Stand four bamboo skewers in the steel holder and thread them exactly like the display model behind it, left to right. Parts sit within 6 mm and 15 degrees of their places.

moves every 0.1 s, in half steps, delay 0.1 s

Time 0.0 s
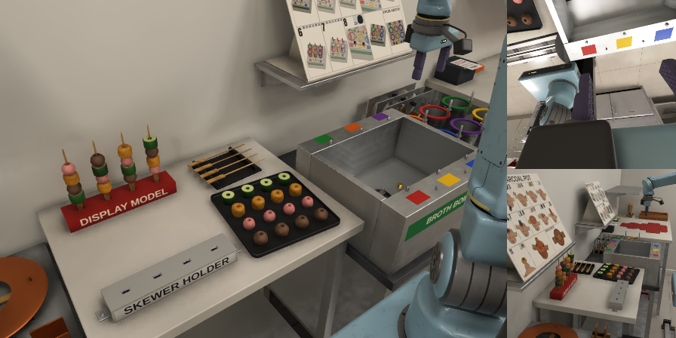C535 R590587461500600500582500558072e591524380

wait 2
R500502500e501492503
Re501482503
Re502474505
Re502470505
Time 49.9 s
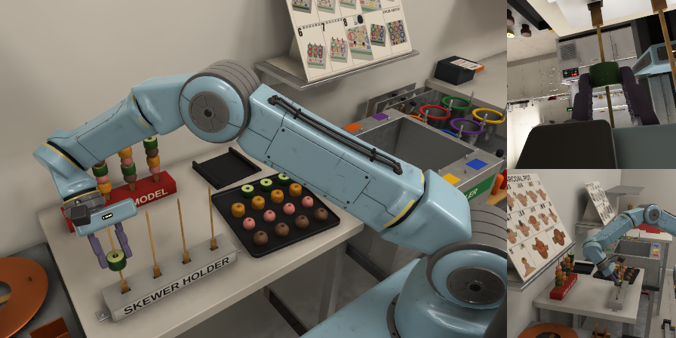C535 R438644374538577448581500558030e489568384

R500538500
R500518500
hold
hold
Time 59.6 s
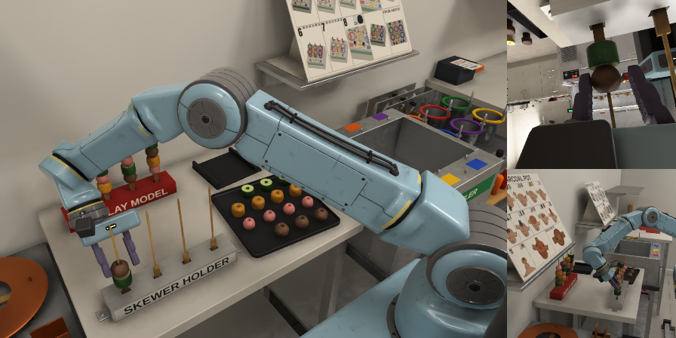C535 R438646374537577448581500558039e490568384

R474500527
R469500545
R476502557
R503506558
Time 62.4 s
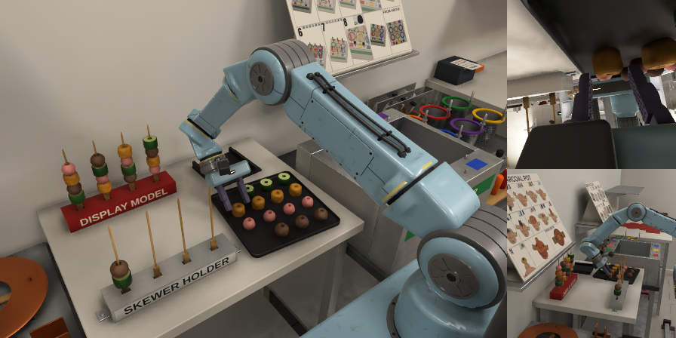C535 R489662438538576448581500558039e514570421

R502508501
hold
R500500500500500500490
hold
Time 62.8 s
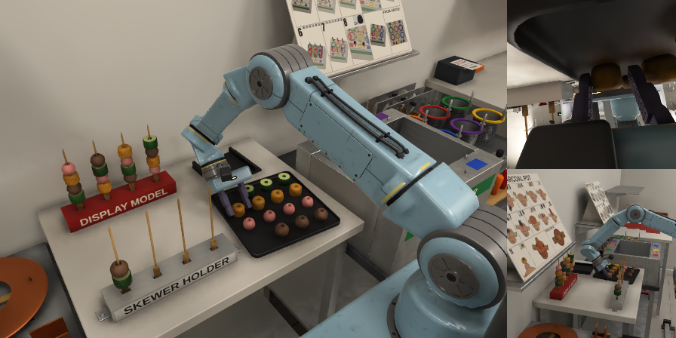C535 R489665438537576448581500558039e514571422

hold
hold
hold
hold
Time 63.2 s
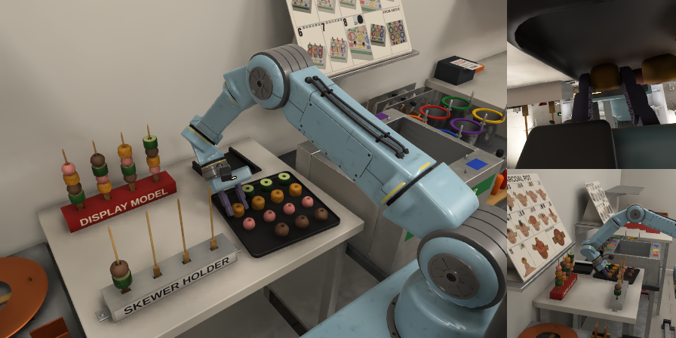C535 R489665438537576448581500558030e514571422

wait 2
R500476500
R497450496
R483428482
R468420462
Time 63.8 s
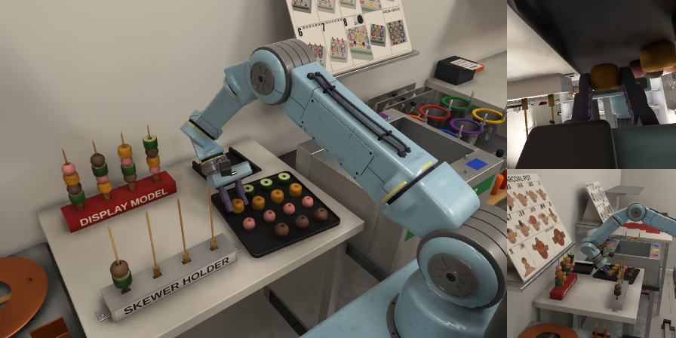C535 R489658437537577448581500558030e515565419

R454424446
R447432437
R443438433
R443438433
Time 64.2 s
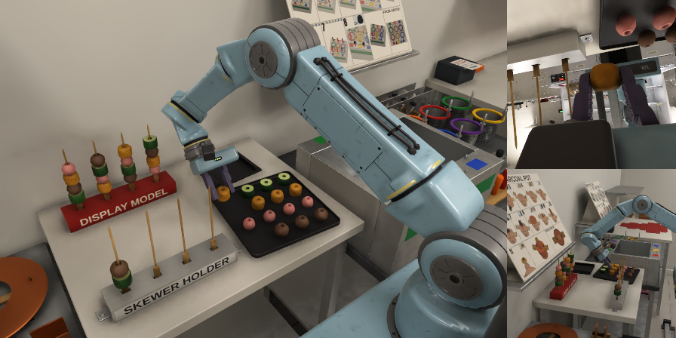C535 R479642425537577448581500558030e512555409

R443438433
R441438432
R441438432
R445440434
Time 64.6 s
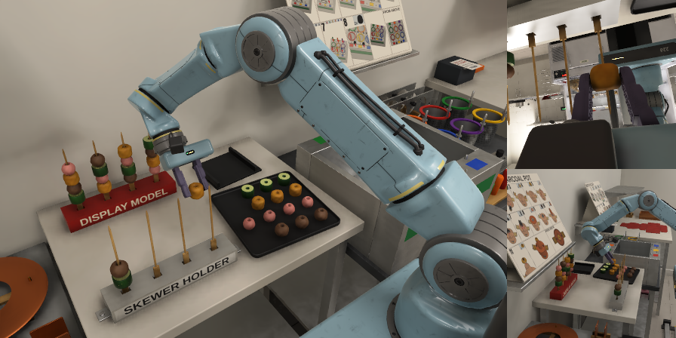C535 R468630412537577448582500558030e510551402

R443438433
R446442436
R453452447
R466464461
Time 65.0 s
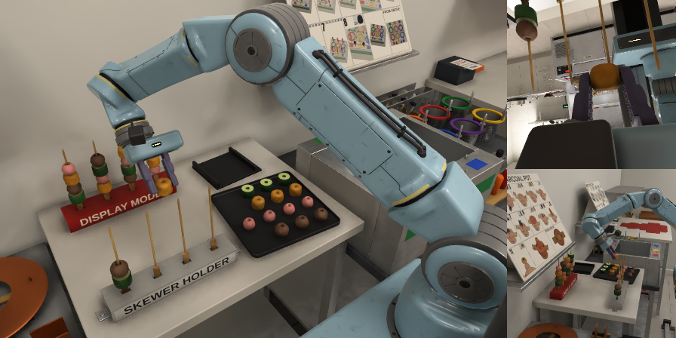C535 R455617398537577448582500558030e506548394

R482480479
hold
hold
hold
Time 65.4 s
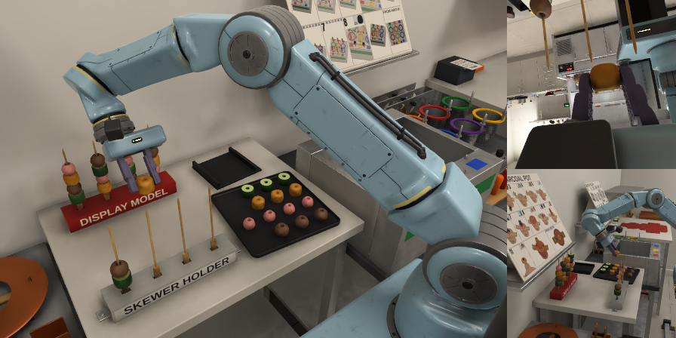C535 R451612392537577447582500558030e505548391

hold
R489502483
R474502463
R459502441
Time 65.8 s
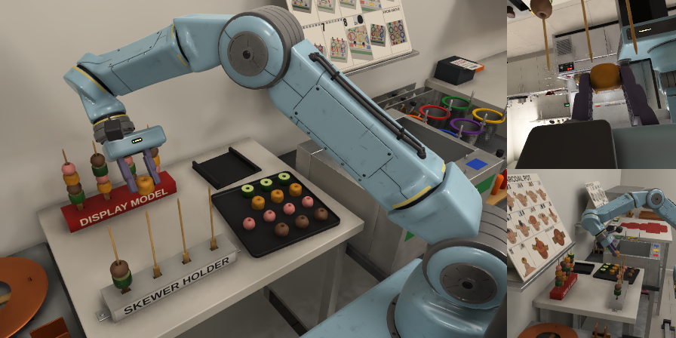C535 R450612391537576447582500558030e504548390

R453502431501500498500
R459502437
R468506451
R481516472
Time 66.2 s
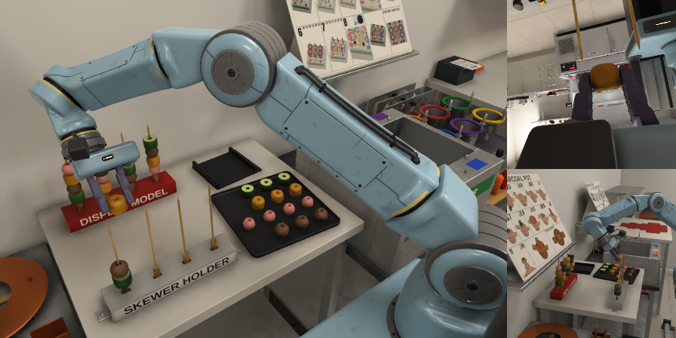C535 R441613378538576448581499558030e498552384

R492526489
R498530499
R500534500
R500548500
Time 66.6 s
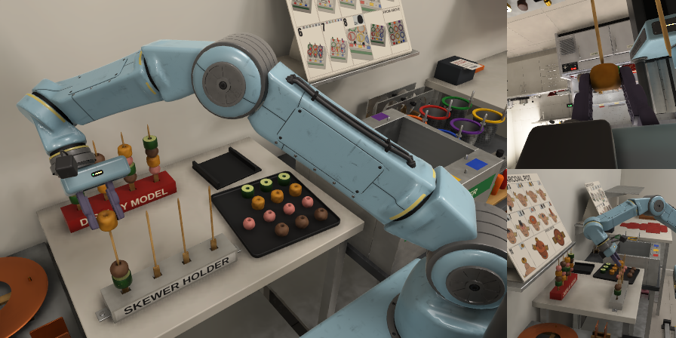C535 R439618374538576448581500558030e496555382

R500564500e484524496
R499574502
R498568499
R498554499
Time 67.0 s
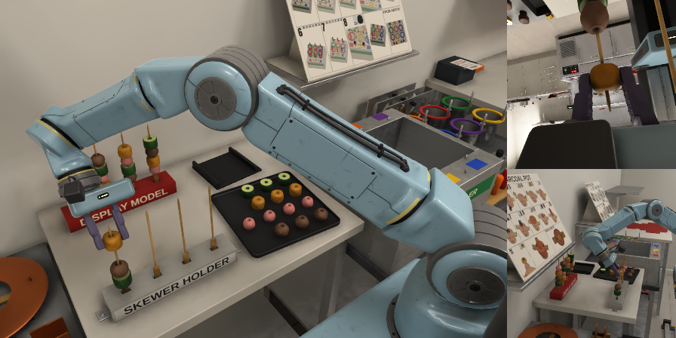C535 R438632374538576448581500558030e492562382

R498534499
R500516500
hold
R500500500
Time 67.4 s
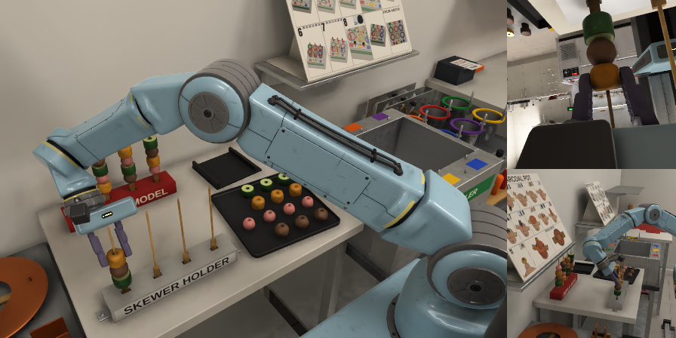C535 R438639374538576448581500558030e491564382

hold
R500500500500500500509
hold
hold
hold
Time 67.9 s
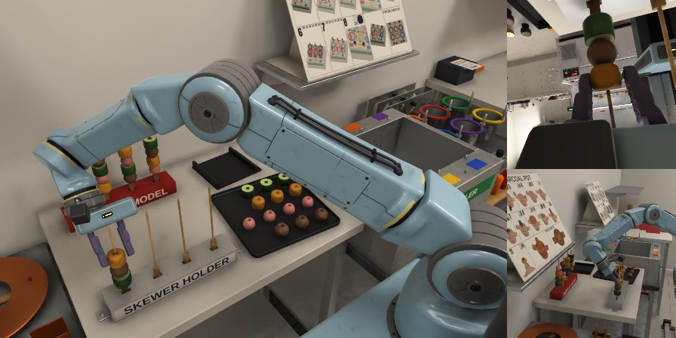C535 R438639374538576448581500558039e491564382

R499500502
R486500513
R474500527
R470502543
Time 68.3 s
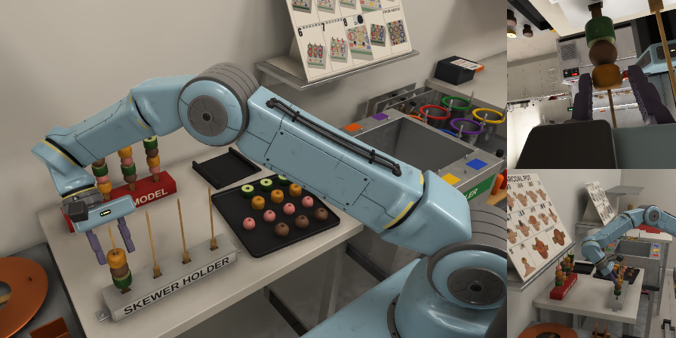C535 R436639376538577448581500558039e490565383

R475502555
R499506556
R530512553
R556512551
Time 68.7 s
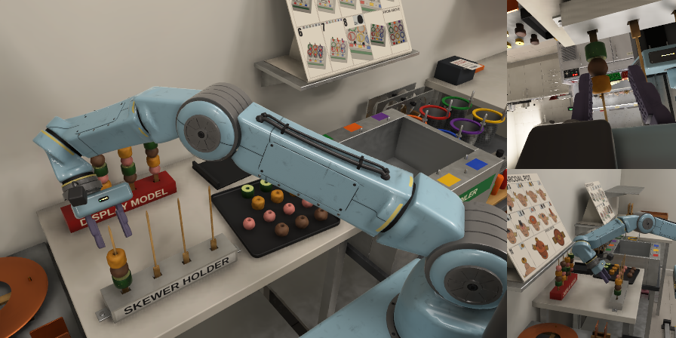C535 R434640387538576448581499558039e488575388

R572514555
R580516557
R582516554500500500496
R584518555
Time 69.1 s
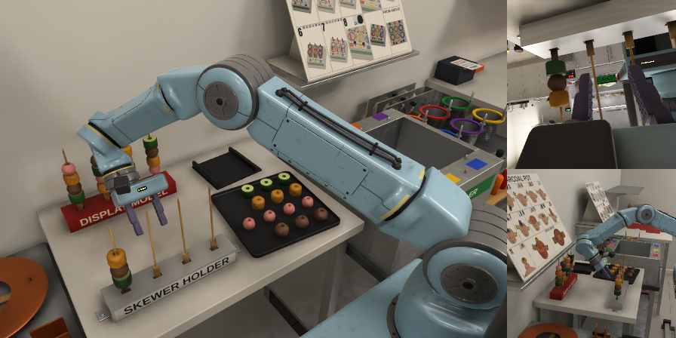C535 R452644401537576447582500558039e498564397

R582520554
R582522554
R582522554
R583522552
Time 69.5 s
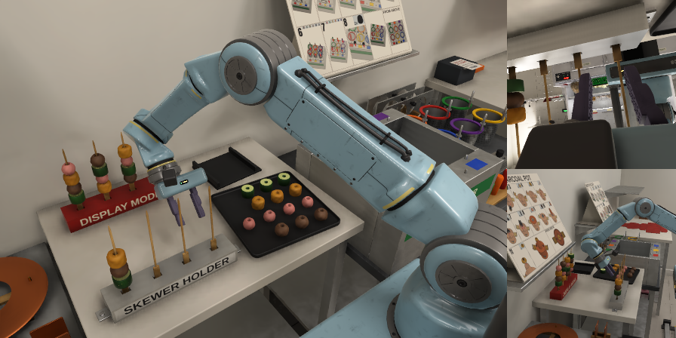C535 R468648411537576447582500558035e504560403

R583526552
R580526550
R577524546
R568520539
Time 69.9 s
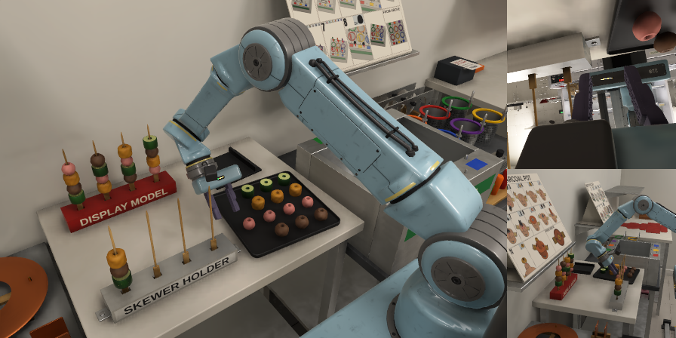C535 R486653422538576447582500558035e511557410

R550514529
R524508515
hold
hold
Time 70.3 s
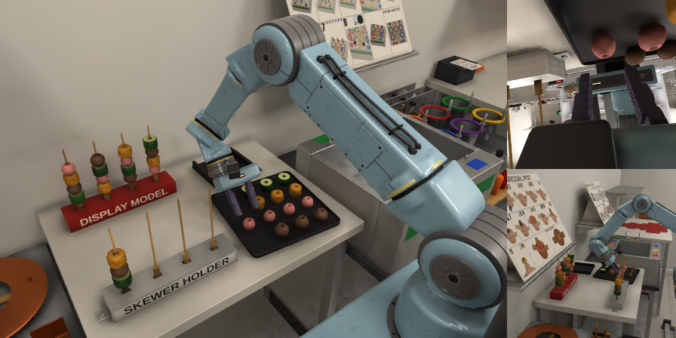C535 R495656427538576447582500558035e516557415

R500500500499500502500
R500500500
hold
R499502497
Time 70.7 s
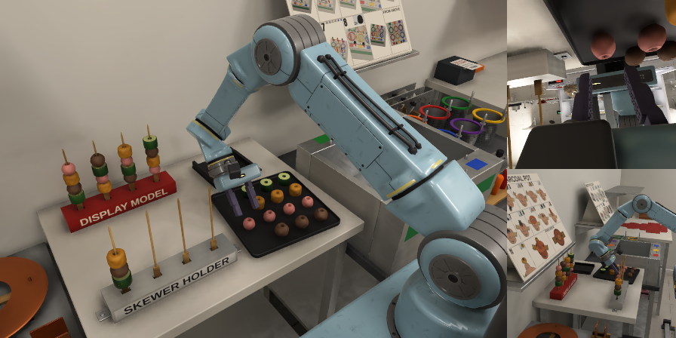C535 R494656427537576447582500558035e516557415

R505520496
R508538493
R509544496
R507538499
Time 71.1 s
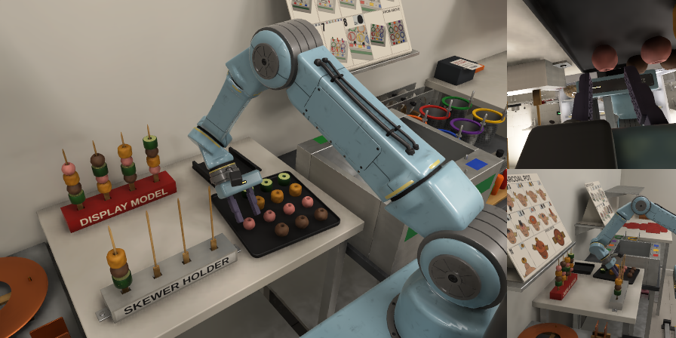C535 R496662426537576447581500558035e515560416

R504524500
hold
hold
R500498500502500501488
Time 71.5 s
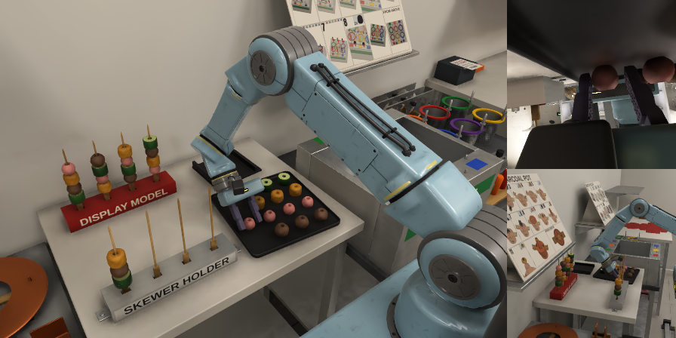C535 R496665426537576447582500558035e514562417

hold
hold
hold
R500502500500500500493
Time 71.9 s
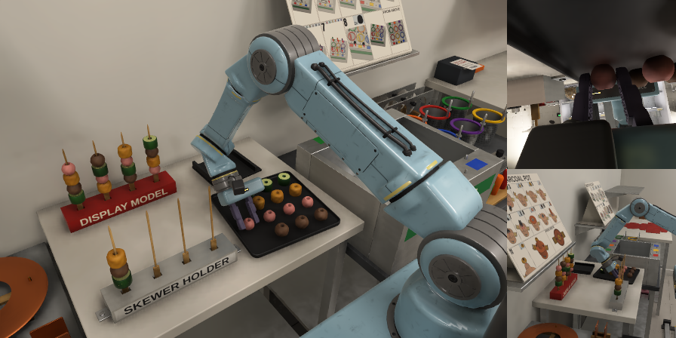C535 R496665426537577448582500558026e514562417

hold
hold
R498502499500500500505
hold
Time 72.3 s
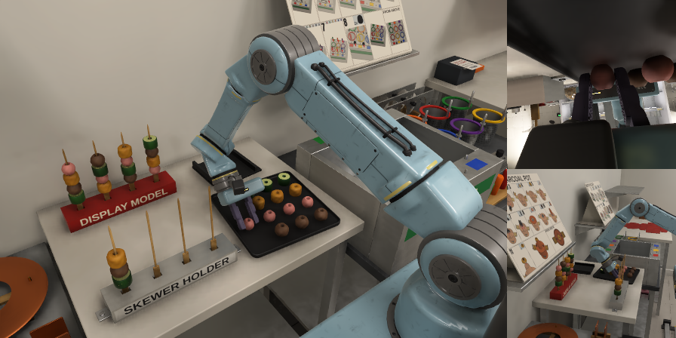C535 R497665426537577448582500558025e514562417

R500502500500500500506
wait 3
R500478500
R496452498
R481430490
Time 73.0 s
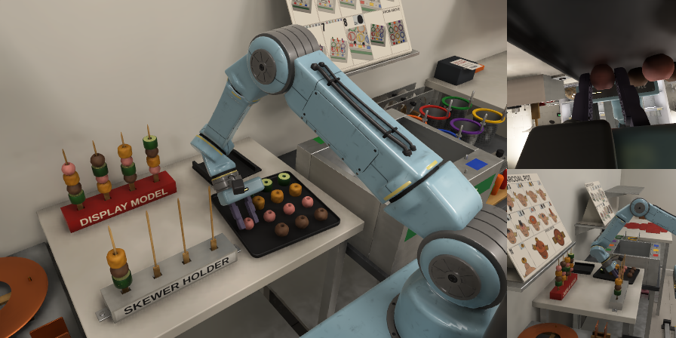C535 R496662426537577448582500558025e515558415

R460420481
R440422472
R428432465
R423438461498498499500
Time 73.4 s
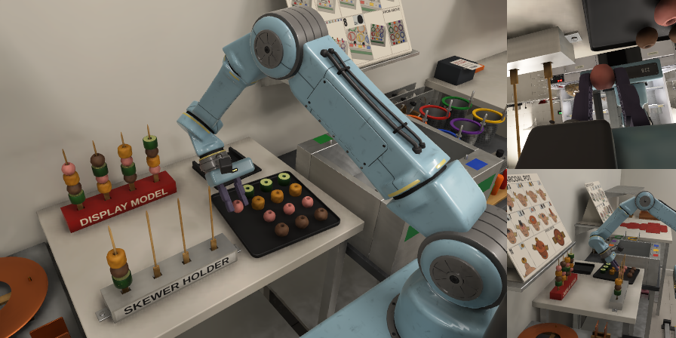C535 R489648423537577448582500558025e515552410

R426438460
R428438456
R430438453
R435438449
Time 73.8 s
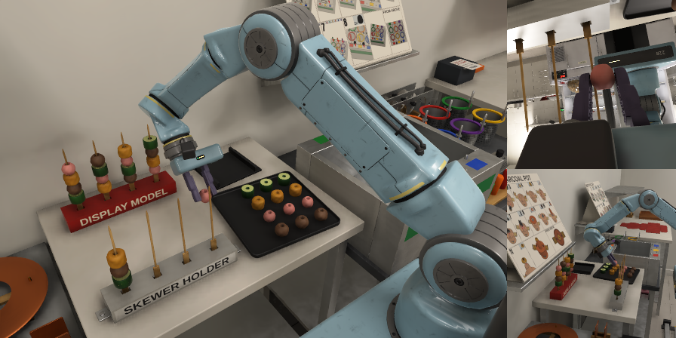C535 R472634414538577448581500558025e511550402

R439438444
R442440439
R447442439
R458452448
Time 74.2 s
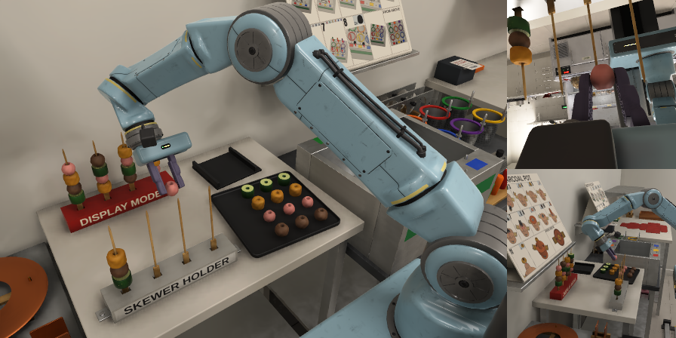C535 R459620401537577448581500558025e507548395

R469464460
R484482480
hold
hold
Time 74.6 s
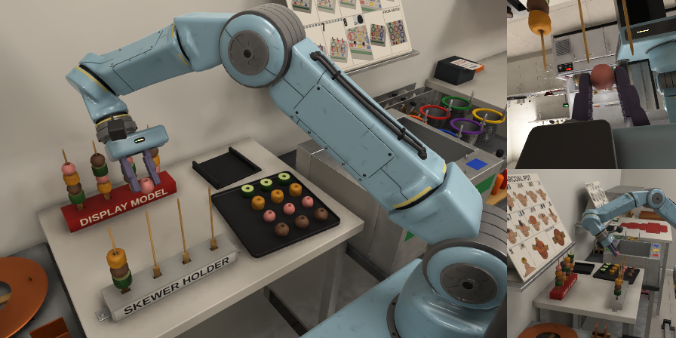C535 R451612392537577448581500558025e505547390

hold
hold
hold
R487500482
R474500461501500498500
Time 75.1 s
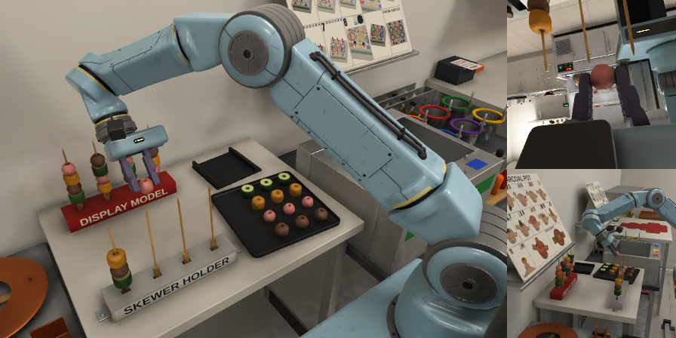C535 R451612392537577448581500558025e504547390

R458502439
R450502429
R456504438
R467508452
